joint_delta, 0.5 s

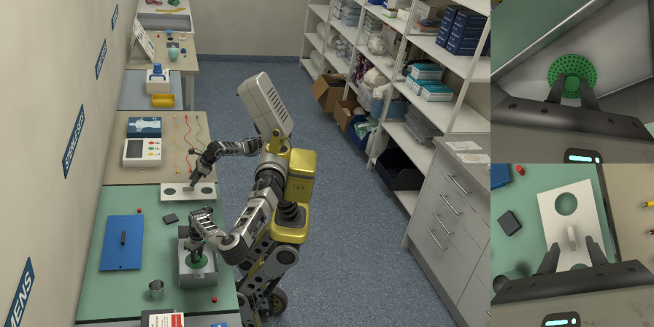R joints 33 39 -44 126 -145 90 39, 434 -140 89, 48 15 -87, 31 -95 0, 50. L joints 55 76 -82 129 -113 75 -150, 299 290 23, 0 0 -100, 42 91 0, 29. Torso joints 407. Base. Camera -12 1587 1348, 10 -84 -54, -98 -16 8

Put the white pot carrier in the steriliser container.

R480483474440462441485484 L500500500500500500500515 B500500500
